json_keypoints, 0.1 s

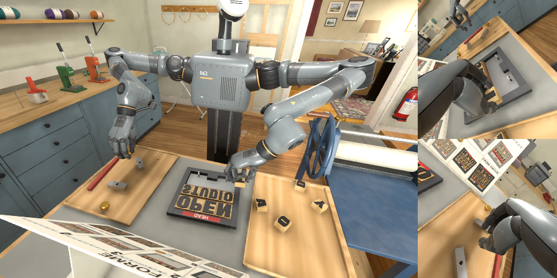R 505 -232 113, 0 0 -100, 100 9 0, 18, tips 17 30 123, 25 64 125, 6 64 125, -13 40 67. L 478 179 87, 0 1 -100, -15 99 1, 28, tips 16 -23 123, 25 -68 125, 6 -69 124, -13 -42 57. Base. Camera 945 201 538, -80 -23 -55, -29 96 2
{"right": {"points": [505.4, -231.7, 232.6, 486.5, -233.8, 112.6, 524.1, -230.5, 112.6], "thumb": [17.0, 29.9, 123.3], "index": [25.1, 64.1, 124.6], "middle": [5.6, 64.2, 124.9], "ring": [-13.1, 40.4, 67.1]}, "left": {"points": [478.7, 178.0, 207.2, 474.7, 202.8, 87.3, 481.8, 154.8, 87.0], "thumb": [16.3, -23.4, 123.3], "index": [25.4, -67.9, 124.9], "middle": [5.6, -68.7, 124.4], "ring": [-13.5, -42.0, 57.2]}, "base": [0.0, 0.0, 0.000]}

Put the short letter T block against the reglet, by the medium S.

{"right": {"points": [505.4, -231.7, 232.6, 486.5, -233.7, 112.6, 524.1, -230.4, 112.5], "thumb": [16.9, 29.5, 123.1], "index": [25.0, 63.9, 124.9], "middle": [5.6, 63.8, 124.3], "ring": [-13.0, 40.2, 66.6]}, "left": {"points": [479.8, 118.7, 208.0, 477.5, 134.8, 87.9, 481.6, 101.2, 88.1], "thumb": [17.6, -35.8, 120.7], "index": [24.4, -61.0, 123.4], "middle": [5.6, -63.6, 122.2], "ring": [-13.2, -41.4, 57.6]}, "base": [-0.1, 0.0, 0.000]}
